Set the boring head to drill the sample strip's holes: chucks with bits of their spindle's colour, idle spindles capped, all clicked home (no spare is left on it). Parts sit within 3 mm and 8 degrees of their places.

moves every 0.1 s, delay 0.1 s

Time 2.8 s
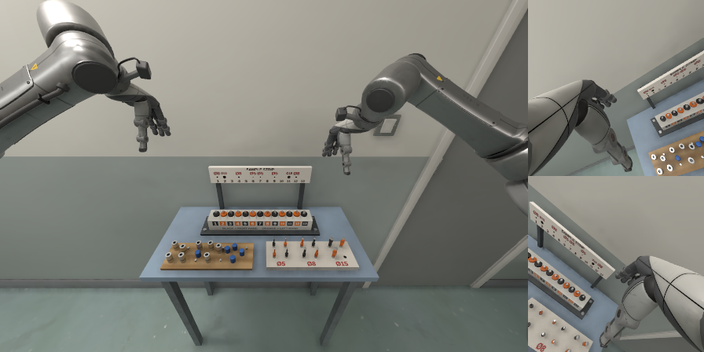C532 R555562371500600500491500600104t509490633i525612635m507613635r489613631e626546306 L427542366500600500509500400104t509510633i525388635m506387635r489387631e370540294 E494531

B501514465
hold
hold
hold
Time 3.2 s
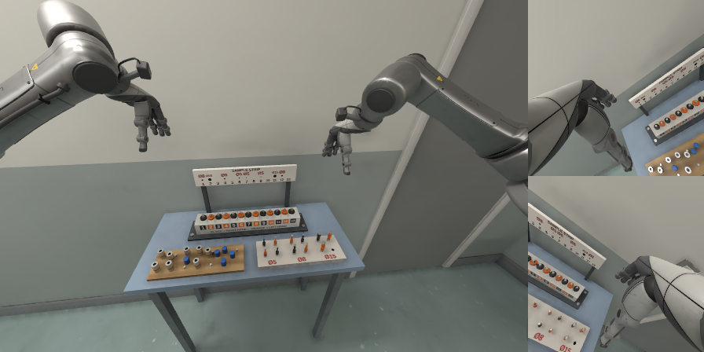C532 R554562371500600500491500600104t509490633i525612635m507613635r489613631e627546306 L427542366500600500509500400104t509510633i525388635m506387635r489387631e371540294 E494531

hold
hold
hold
hold
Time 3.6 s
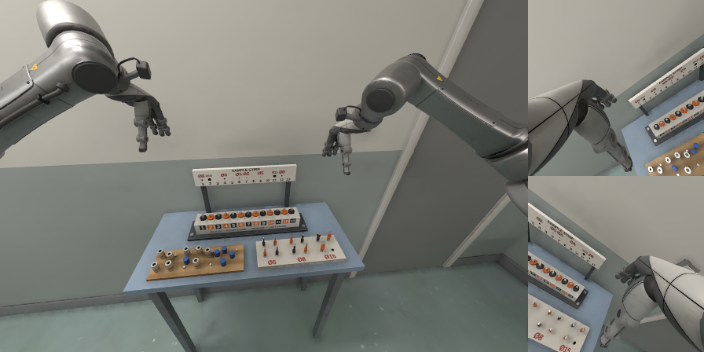C532 R554562371500600500491500600104t509490633i525612635m507613635r489613631e626546306 L427542366500600500509500400104t509510633i525388635m506387635r489387631e370540294 E494531

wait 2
E501502
E507516
E516536
E523551
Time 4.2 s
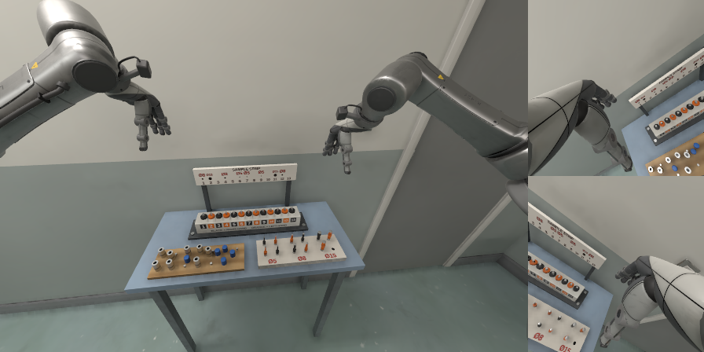C533 R555562371500600500492500600104t509490633i525612635m507613635r489613631e627545305 L427542367500600500508500400104t509510633i525388635m506387635r489387631e370540295 E495532

E521547
hold
hold
hold
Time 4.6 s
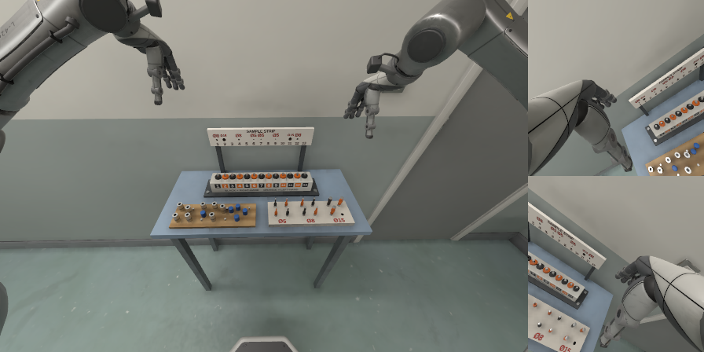C544 R567557367500600500500500600104t509490633i525612635m507613635r489613631e633541296 L439538374500600500500500400104t509510633i525388635m506387635r489387631e377536307 E500542

hold
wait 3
Lm500501500
Li497500500m499516499r500509501
Li494500500m498543486r499540495
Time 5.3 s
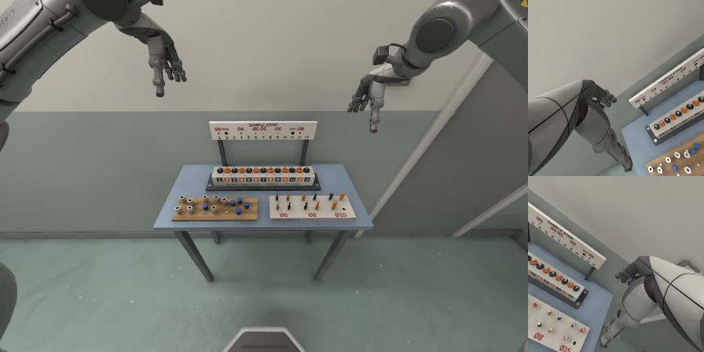C545 R568557367500600500500500600104t509490633i525612635m507613635r489613631e633541295 L440537374500600500499500400104t509510633i525388635m506388635r489387631e377535308 E500543

Li493500500m500558462r500566467
Li495500500m501545450r500555446
Li497500500m502520462r502526452
Lr501503474
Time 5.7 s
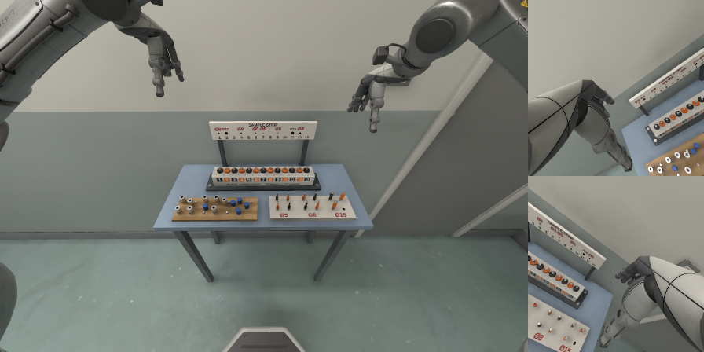C545 R568557367500600500500500600104t509490633i525612635m507613635r489613631e633541295 L440537374500600500500500400074t509510633i517388634m506451591r488456588e377535308 E500543

Lm500501495r501500491
Lr500500495
Rm500499500 Lm500500499
Ri497500500m499484499r500491501 Lr500500499
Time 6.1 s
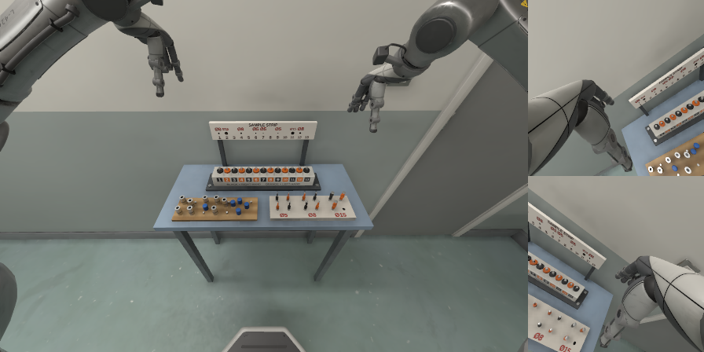C545 R568557367500600500500500600104t509490633i525612635m507613635r489613631e633541295 L440537374500600500499500400073t509510633i516389635m506453581r489457572e377535308 E500543

Ri494500500m498457486r499460495
Ri493500499m500442461r500434467
Ri495500499m501455450r500445446
Rm502480462r502474452
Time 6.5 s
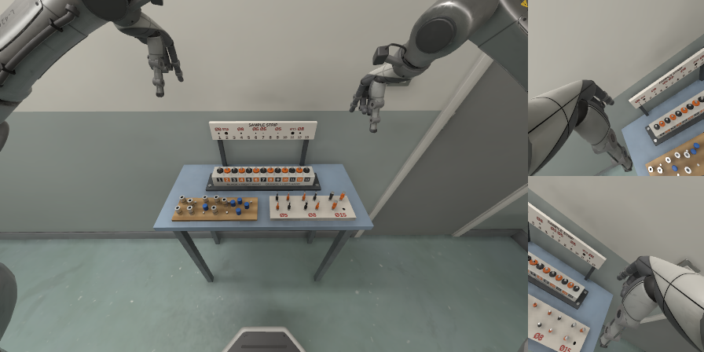C545 R568557367500600500500500600079t509490633i518612634m505557608r488555612e633541295 L440537374500600500499500400073t509510633i516389635m506453580r489457571e377535308 E500543

Rr501496473
Rm500499495
Rr500501496
R501502496501499500500t501505501i500491502 L498502497t501495501i500504501e497499497
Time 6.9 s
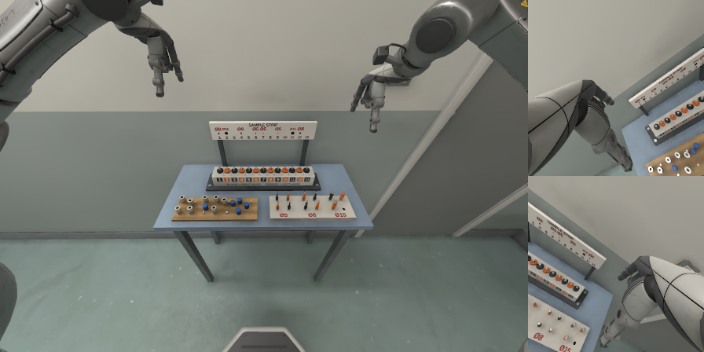C545 R568557367500600500500500600074t509490633i517612634m506547581r489543573e633541295 L440537374500600500499500400073t509510633i516389635m506453580r489457571e377535308 E500543

R505507492502498500500t501509501i499488502 L495508493501502500500t502491501i500507501e488498488
R511516485503495501500t502511500i500486501 L489517486502504500500t502489500i500509500e477504478
R517526477505492501500t502510500i500488500 L482528479504505499500t502490500i500506499e470514470
R522534472506490501500t502509500i500490500 L478536474504506499500t502490500e465524463
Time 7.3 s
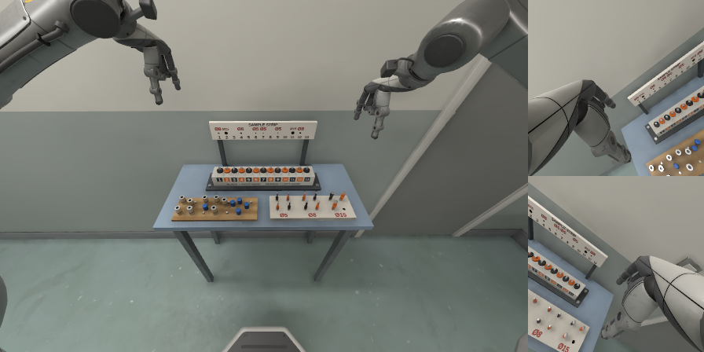C545 R571562363499600503495497600056t510501634i517598636m506547581r489544572e637542290 L437543371500600502496502400057t510499634i516400637m506453580r489457571e372535302 E500543

R524538470506489501500t502510500i500490500 L476540472504507499500t502490500i500505499e465528458
R524539470506488502500t502510500i500490500 L476541473504508499500t502490500i500507500
R524539470506488502500t502511500i500489500 L475541474504508499500t502490500i500510500
R523536471506489502500t502510500i500489500 L475541474504507499500t502490500i500510500
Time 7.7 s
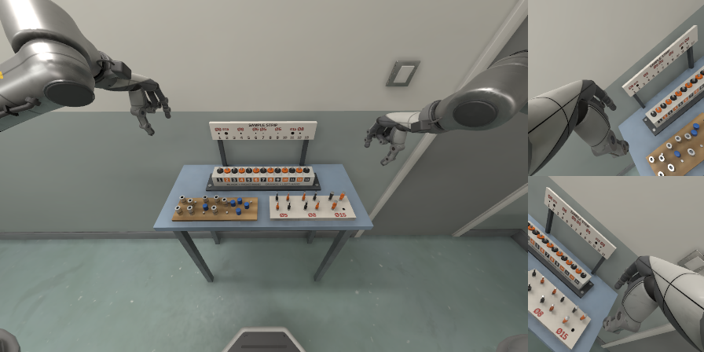C545 R581578351497599512479487597037t512513634i517585636m506547581r489544572e649545265 L427560361502600509485509402041t512487634i517407636m506453580r489457571e357545284 E500543

R520531475506491501500t502509500i500495500 L475541473504507498500t502491500i500511500
R515524481504493501500t501507500i499495500 L475542473504507498500t501492500i499511500
R510516488502495501500t500499500i500498499 L474542474504507499500t501494500i500507500
R507509493501498501500t500504499i501489498m500500499r500500499 L476539476504507499500t500499500i500505500
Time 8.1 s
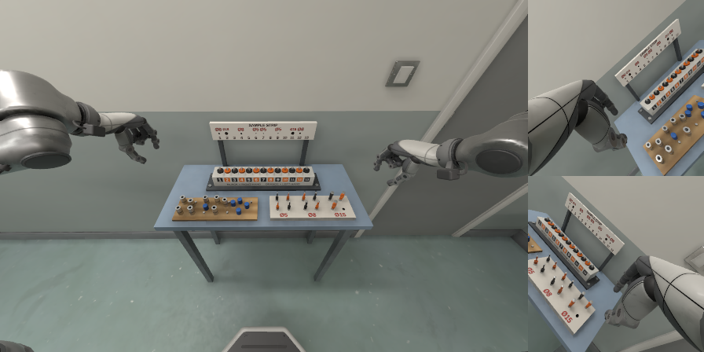C545 R588590343494598519467480592022t514523634i516577636m506547580r489544572e652532244 L417577351505599515475516404023t514476634i516421636m506453580r489457571e347544259 E500543

Rt500499500i500498500m500501500 L480533479504506499500t500499500i500504500
Rt500504500 L486525483503505499500
Rt500503501 L492518487501504500500t501492499i501510498m500500498r500500498
Rt500506500i500495499 L495510492t500499500i500501500m501500500r500499500
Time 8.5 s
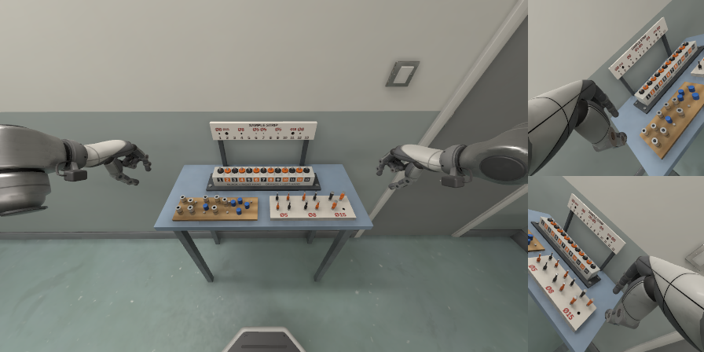C545 R589592342493598520467479592020t514524634i517574635m506547580r489544571e651528241 L410590343506598520467521408019t514475634i516425636m506453580r489457571e349522241 E500543

Rt501513497i502486496m500500497r500500497 L497504496500500499500t500497499i500504499m500500501r500499500
R499499499t500501500i499501500m500499500r500500501 L498501497500500499500t499502501i499496501r500500501
Ri499506501m500500501
Rr500500502 L499498498
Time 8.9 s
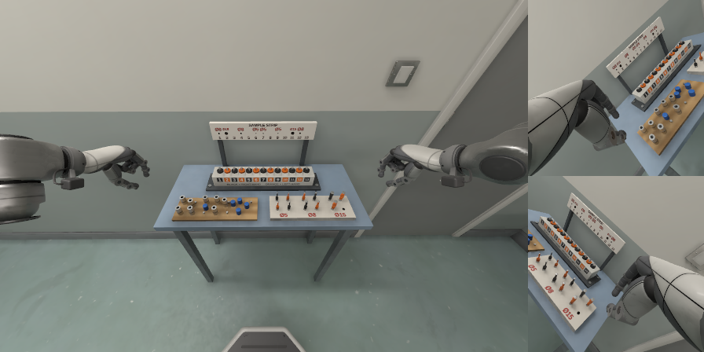C545 R589592342493598519467479592010t516532633i517568634m507547579r489544570e651528241 L409592342507598520466521408016t515472634i516427635m507453580r489456571e351517240 E500543

hold
Rt500499500
hold
hold
R500498497 L499499497
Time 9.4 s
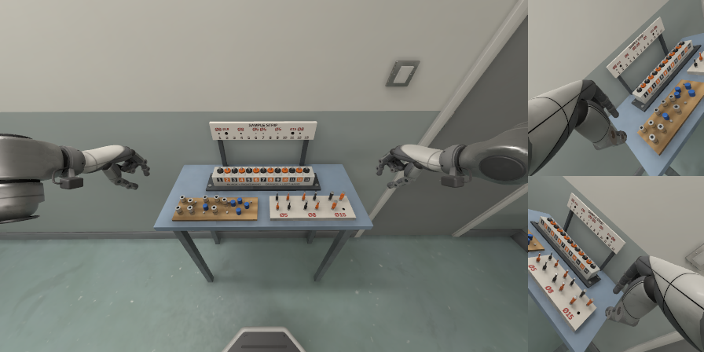C545 R589592342493598519467479592017t515528634i517573635m507547580r489544572e651528241 L409592342507598520466521408017t515473635i516426636m507453580r489456571e351517240 E500543

L499499496
hold
hold
hold
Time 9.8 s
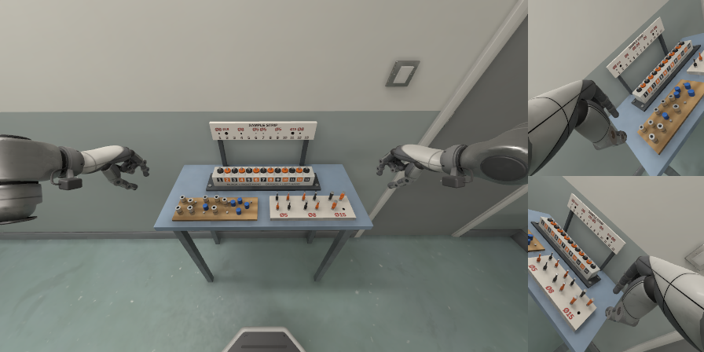C545 R589592342493598519467479592017t515528634i517573635m507547580r489544572e651527241 L409592342507598520467521408017t515473635i516426636m507453580r489456571e352516239 E500543

hold
Le497507499
hold
Le495511499
hold
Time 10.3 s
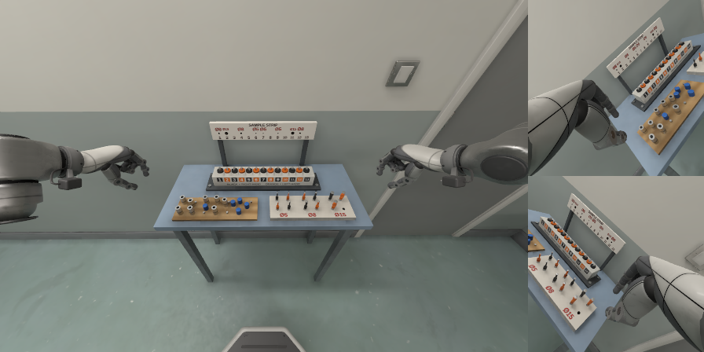C545 R589592342493598519467479592017t515528634i517573635m507547580r489544572e651527241 L409592341507598520467521408017t515473635i516426636m507453580r489456571e351517239 E500543

Le496509500
hold
hold
Le498506501
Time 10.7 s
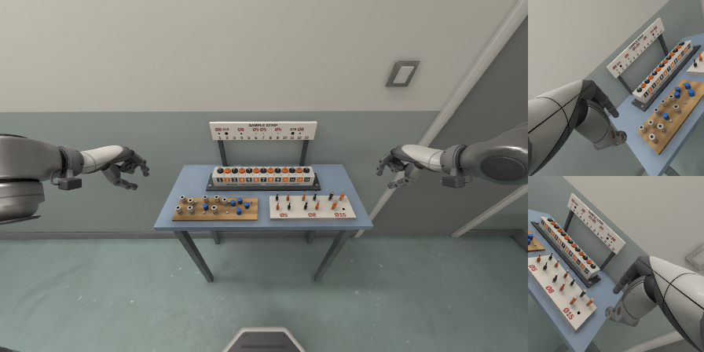C545 R589592342493598519467479592017t515528634i517573635m507547580r489544572e651527241 L409592341507598520467521408017t515473635i516426636m507453580r489456571e350520238 E500543

L500499499
hold
hold
Le498505501
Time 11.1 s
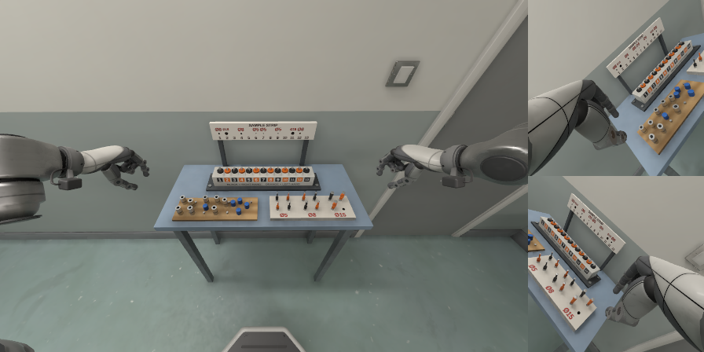C545 R589592342493598519467479592017t515528634i517573635m507547580r489544572e651527241 L409592341507598520467521408017t515473635i516426636m507453580r489456571e349521238 E500543

hold
hold
hold
L507503500500499500500t500499500i500501500
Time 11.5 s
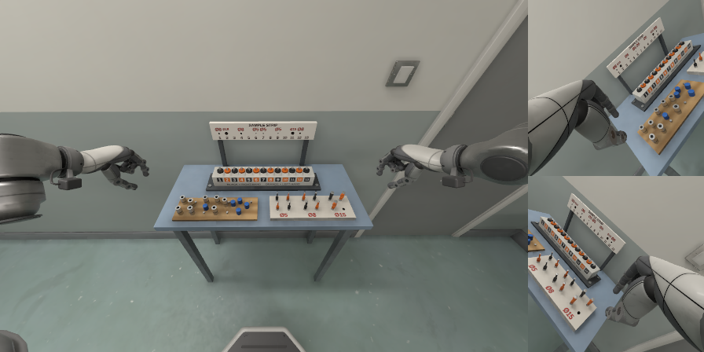C545 R589592342493598519467479592017t515528634i517573635m507547580r489544572e651527241 L409592341507598520467521408017t515473635i516426636m507453580r489456571e349522238 E500543

L516508503499498500500
L529516506498496500500e498518537
L540522509497495500500e501516552
L550525512497494501500e508514569
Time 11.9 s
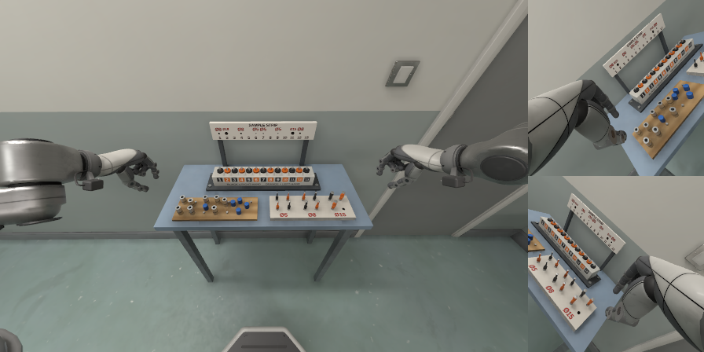C545 R589592342493598519467479592017t515528634i517573635m507547580r489544572e651527241 L416596343507598518470519406016t515472635i516426636m507453580r489456571e348526245 E500543

L551526512497493502500e514516574
L549526510497493501500
L548525510497494500500
L548526510497494500500
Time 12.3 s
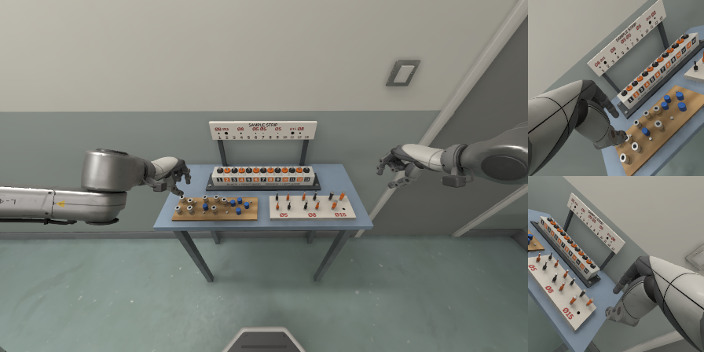C545 R589592342493598519467479592017t515528634i517573635m507547580r489544572e650527240 L435606347504599514478514403016t515472635i516426636m507453580r489456571e353533273 E500543

L548526510497494501500e536526564
L548526511497493501500e541526560
L548526511498493501500e546527555
L548526511498493501500e548533548
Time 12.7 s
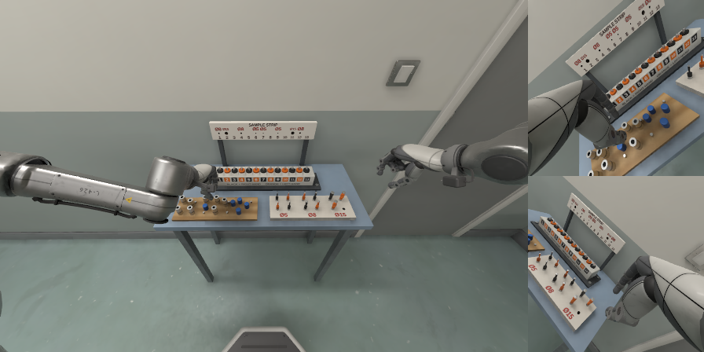C545 R589592341493598519467479592017t515528634i517573635m507547580r489544572e650526240 L458619353502600508489509401016t515472635i516426636m507453580r489456571e368544300 E500543

L547524510497494501500e549532541
L542523509497495500500e544526532
L535519507498496500500e538519524
L524513505499497500500e528512516
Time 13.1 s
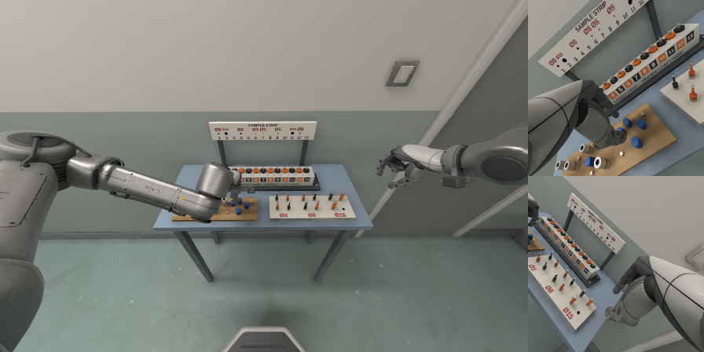C545 R589592341493598519467479592017t515528634i517573635m507547580r489544572e650527240 L475629357500600504497504400016t515472635i516426636m507453580r489456571e387557317 E500543

L514507502500498500500
L505503500
hold
L499499499
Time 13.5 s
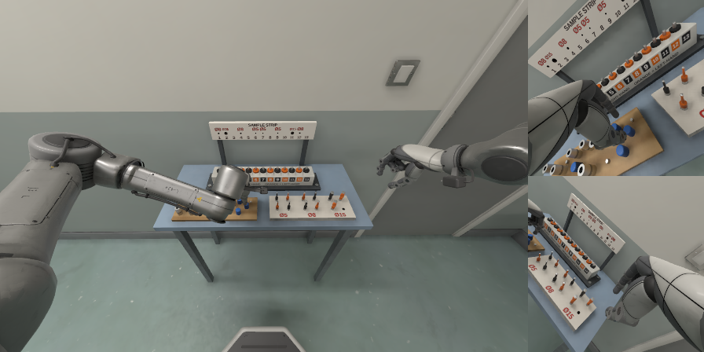C545 R589592341493598519467479592017t515528634i517573635m507547580r489544572e650526240 L482633358500600503500503400016t515472635i516426636m507453580r489456571e396560322 E500543

hold
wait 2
L499499500
L498499500
hold
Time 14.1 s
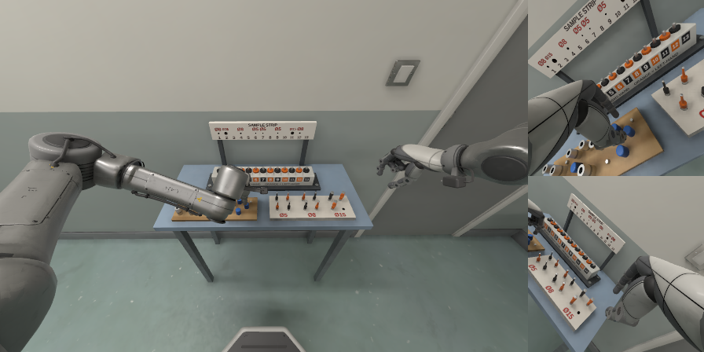C545 R589592341493598519467479592017t515528634i517573635m507547580r489544572e650526240 L482633358500600504500504400016t515472635i516426636m507453580r489456571e396560322 E500543

hold
hold
L499506499500499500500
L499514498
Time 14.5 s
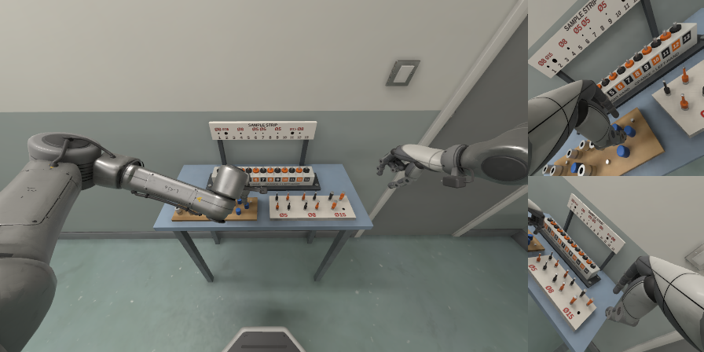C545 R589592341493598519467479592017t515528634i517573635m507547580r489544572e650526240 L482633359500600504500504400016t515472635i516426636m507453580r489456571e396560322 E500543

L499521498
L498523499t501497500i500503500
L499519499t501494500i500506500
L499511499i500506500e502506500
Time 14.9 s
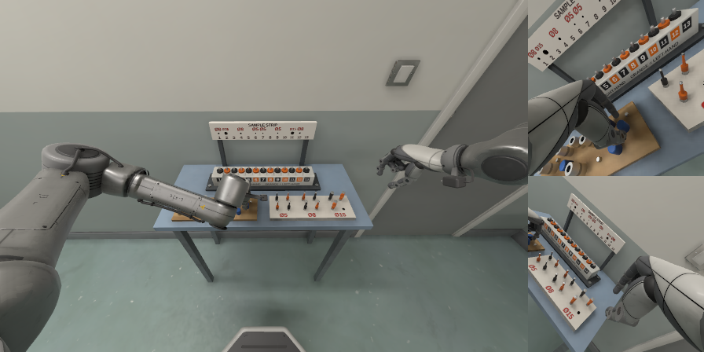C545 R589592341493598519467479592017t515528634i517573635m507547580r489544572e650526240 L482642358500600503501503400014t515470635i517428636m507453580r489456571e396566321 E500543

L499504499t501495500i500507500
L499500499t501495500i501507500
Lt500498499i500503499
L499500499t500494498i501507497m500500499r500500499
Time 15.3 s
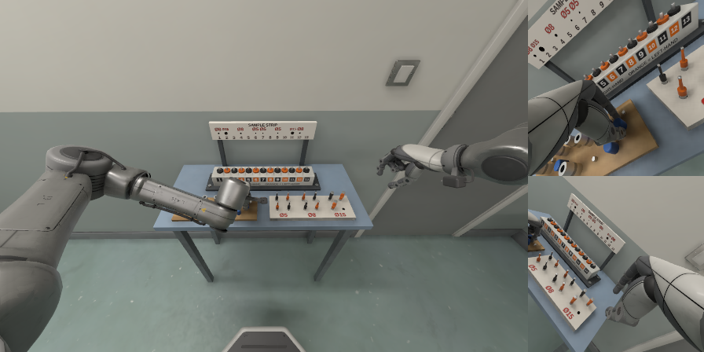C545 R589592341493598519467479592017t515528634i517573635m507547580r489544572e650526240 L482644358500600504501504400007t516466635i517433637m507453580r489456571e397568321 E500543

Lt501490497i502511496m500500496r500500497
Lt501487496i502512496
Lt501487496m500500496r500500497
L499495499t501487497m500500497r500500497
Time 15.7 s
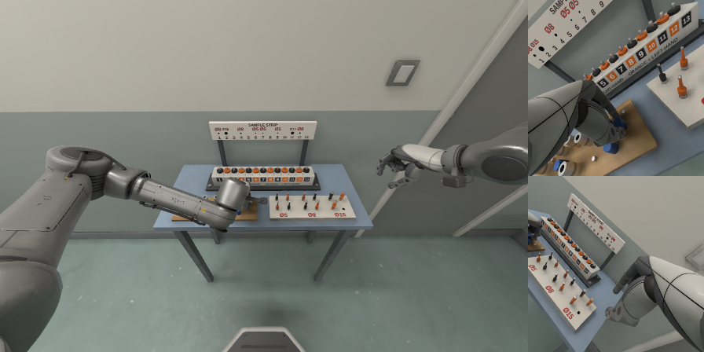C545 R589592341493598519467479592017t515528634i517573635m507547580r489544572e650526240 L482644358500600503501503400006t516466634i517435635m507453577r489456569e397568321 E500543

L499488499t501488497m500500497r500500497
L506480503t501488497m500500497r500500497
L520475511502500500500t501488496m500500497r500499497
L533476518503500500500e531488516
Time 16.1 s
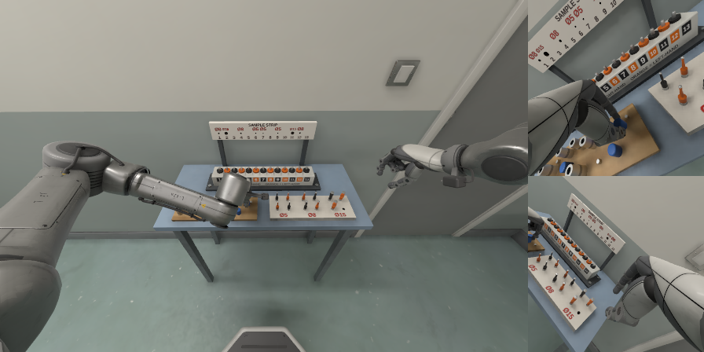C545 R589592341493598519467479592017t515528634i517573635m507547580r489544572e650526240 L484638360500600504501504400006t516466634i517435635m507453573r489456565e397566322 E500543

L541482522504500500500t501488497m500500497r500499497e541491518
L545486525504500500500t501488497m500500497e543496516
L546487525505500500500e546498514
L545487525505500500500t501488497m500499498r500499499
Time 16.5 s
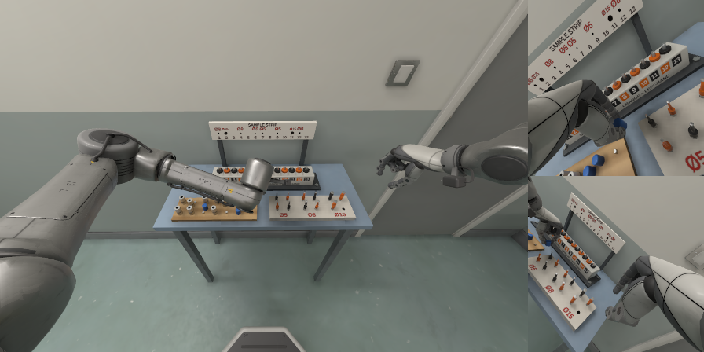C545 R589592341493598519467479592017t515528634i517573635m507547580r489544572e650526240 L501631370500600509501509400006t516466634i517435635m507452570r489455562e412562329 E500543

L545487525505500499500t501488496m500499498
L545487525505501499500
L545488525505501500500e548498504
L545488525506500500500e551496502
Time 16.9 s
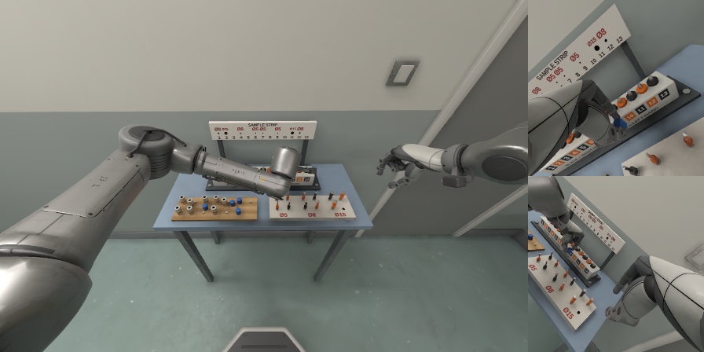C545 R589592341493598519467479592017t515528634i517573635m507547580r489544572e650526240 L521626381499599514500514401006t516465634i517435635m507451568r489454561e432562332 E500543

L545487525506500499500e550498499
L542488523505500499500e547501496
L536491520504500499500e543503494
L527495515504500499500e535503494
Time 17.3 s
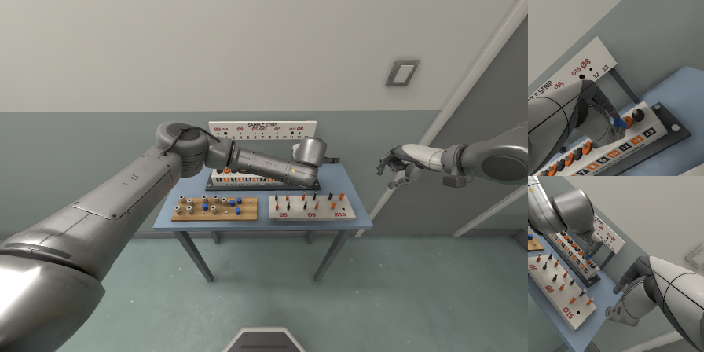C545 R589592341493598519467479592017t515528634i517573635m507547580r489544572e649526240 L539622391499598520500520402006t516465634i517435635m507451568r489454561e452560332 E500543

L516500509e523506495
L507502504503501499500e511507497
L501501502
hold
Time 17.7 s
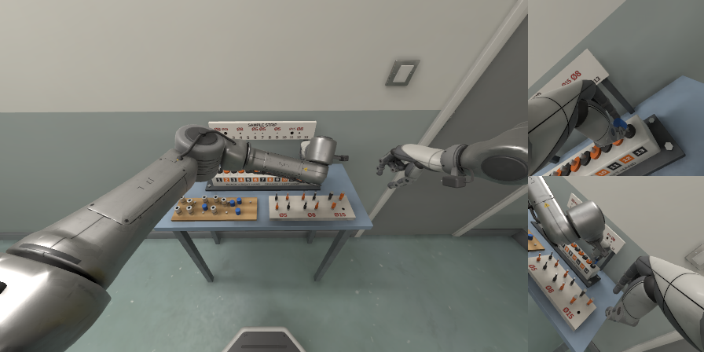C545 R588592341493598519467479592017t515528634i517573635m507547580r489544572e649526240 L546622395500597524500524403006t516465634i517435635m507451568r489454561e462561330 E500543

hold
hold
L500501498
L500503497
L499503498
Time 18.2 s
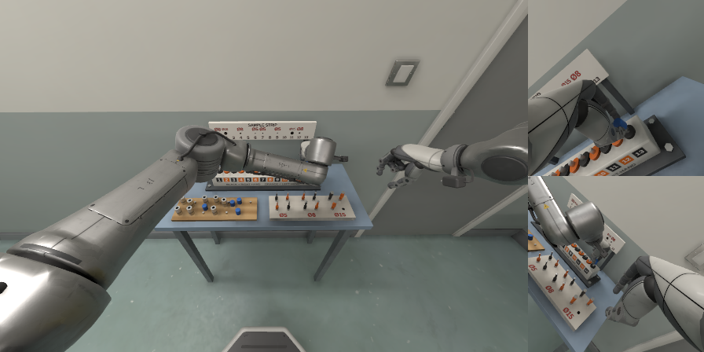C545 R589592341493598519467479592017t515528634i517573635m507547580r489544572e650526240 L546623396500597524500524403006t516465634i517435635m507451568r489454561e462562330 E500543

L498502499
L499502501
L499501502499500500500
L499501503492499500500
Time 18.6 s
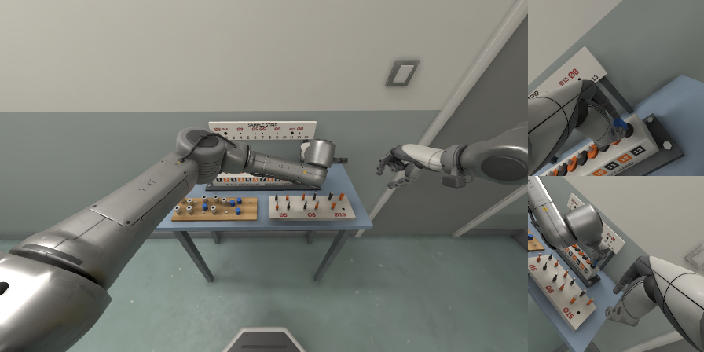C545 R589592341493598519467479592017t515528634i517573635m507547580r489544572e650526240 L546624396500597524500524403006t516466634i517435635m507451568r489454561e462563330 E500543

L498500503486499500500
L499499502490500500500
L499499500
hold
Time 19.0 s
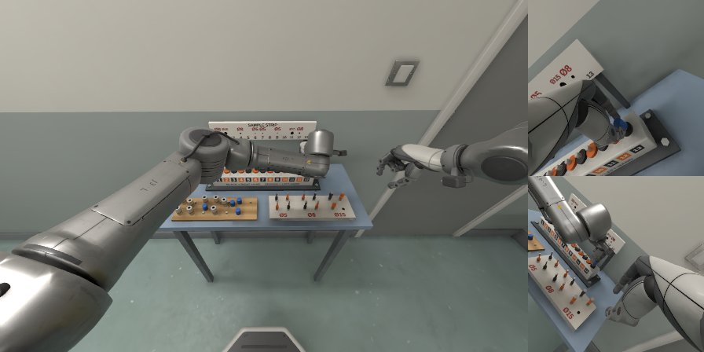C545 R589592341493598519467479592017t515528634i517573635m507547580r489544572e650526240 L546625397500599510500510401006t516466634i517435635m507451568r489454561e464562329 E500543

L499498498500500500500
hold
L499499499
L499500499499500500500t502485496i502513496r500499500
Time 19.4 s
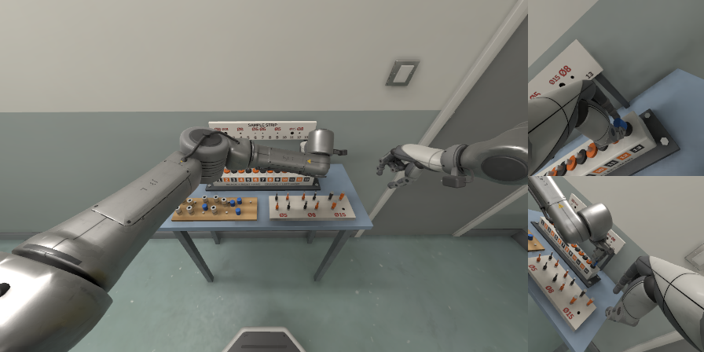C545 R589592341493598519467479592017t515528634i517573635m507547580r489544572e650526240 L546625396500599510500510401006t516466634i517435635m507451568r489454561e465562329 E500543

L498504500496500500500t502478493i503520493m500500501
L499507501493500500500t503477492i504522492
L499509500t503477492i504523491
L499508499t503478492
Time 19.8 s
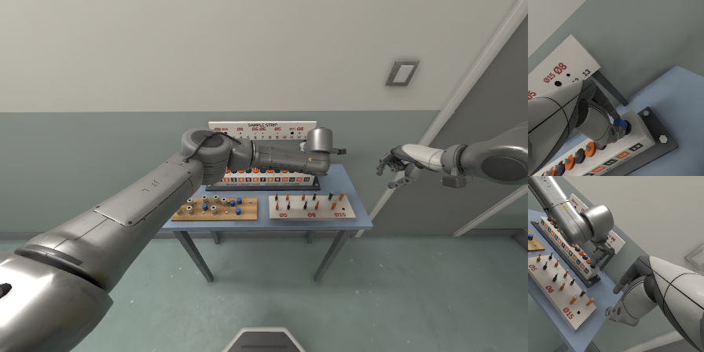C545 R589592341493598519467479592017t515528634i517573635m507547580r489544572e650526240 L546627397499600505500505400005t516465634i517435636m507452568r489453561e466563329 E500543

L499509499t503478492m500500499r500500499
L499510499t503477492
Lt503478492i504521492e504503498
L499508499t502478492i504522491
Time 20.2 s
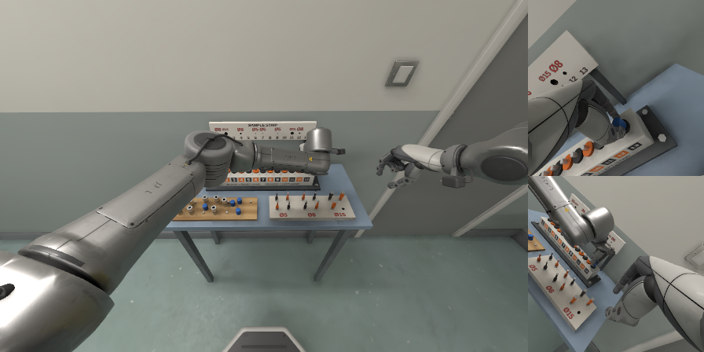C545 R589592342493598520467479592017t515528634i517573635m507547580r489544572e650527241 L547628397500600504500504400005t516465634i517436635m507451568r489453560e467564329 E500543

L499504499t502478492
L499500499t502478492
L499497499t502477492
L499495498t503477492i504521492
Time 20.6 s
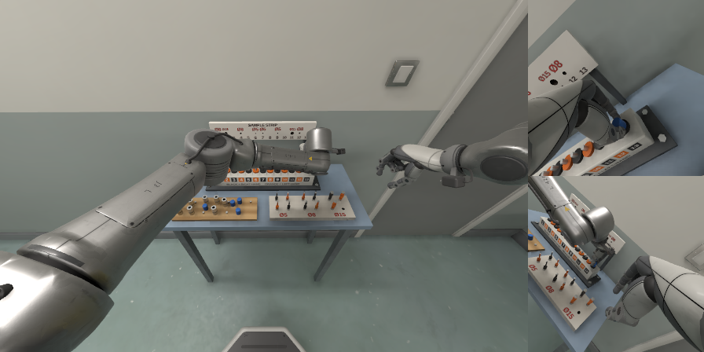C545 R589592342493598519467479592017t515528634i517573635m507547580r489544572e650527241 L546628397499600503500503400005t516465634i517436635m507451567r489453560e467563329 E500543

L499495498500500499500t503477492
Lt502477492
Lt503477492i502522491
Lt503477492
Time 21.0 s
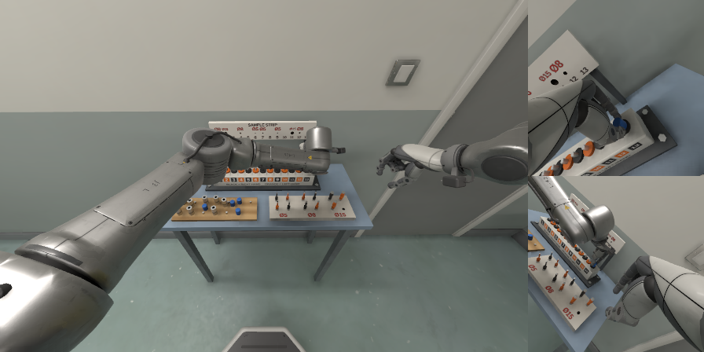C545 R589592341493598519467479592017t515528634i517573635m507547580r489544572e650526240 L546627396500600503500503400005t516465634i519435636m507452567r489453560e466562329 E500543

Lt502483495i501517494
Lt501494498i502506498
L499496499500500500500t500500499i501500500
Lt500500499i501499500
Lt500500499
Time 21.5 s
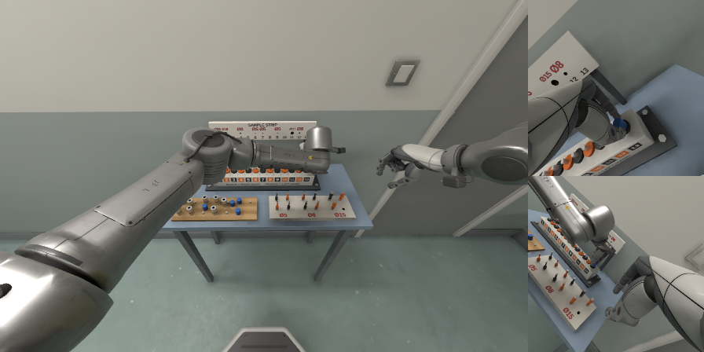C545 R589592341493598519467479592017t515528634i517573635m507547580r489544572e650526240 L546627397500600503500503400008t516467634i518434636m507452567r489453560e466562329 E500543

Lt500501500i501499500
Lt500502501i501497500
Lt499506501i500493500m500501504r500501503
Lt499504500i498494499m500501506r500503506
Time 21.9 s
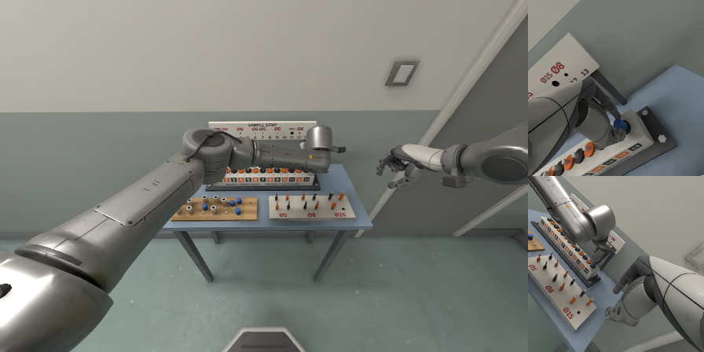C545 R589592341493598519467479592017t515528634i517573635m507547580r489544572e650526240 L546627397500600503500503400011t515469634i519431636m507452567r489453560e466562329 E500543

Li498496500m500500506r500503508
Li498499500m500500507r500502507
Lm500500506r500500505
L498498498m500501504r500500503
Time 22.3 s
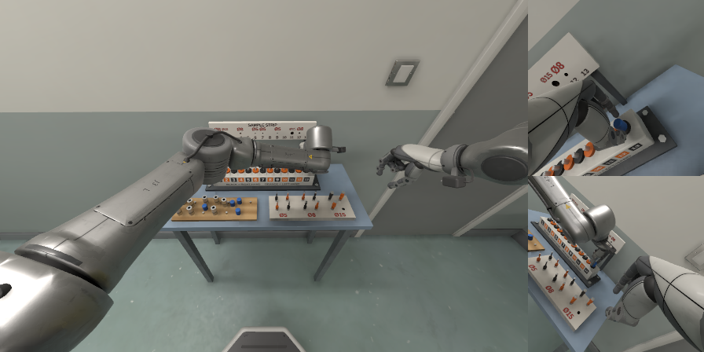C545 R589592341493598519467479592017t515528634i517573635m507547580r489544572e650526240 L546627397500600503500503400016t515472634i517426636m507453576r489457569e466562329 E500543

L495492497m500500502
L489487495m500500502
L474490489
L459497482e454496509
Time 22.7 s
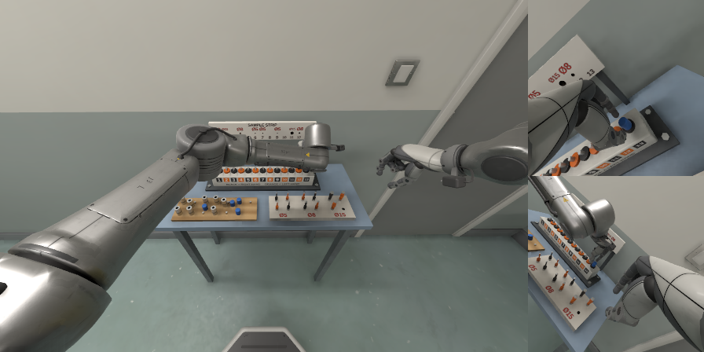C545 R588592341493598519467479592017t515528634i517573635m507547580r489544572e649526240 L543624395500600503500503400016t515472634i517426636m507453580r489457571e463561330 E500543

L450503479e446496507
L447505478e447499504
L447506478e447501500
L448507477e447502496
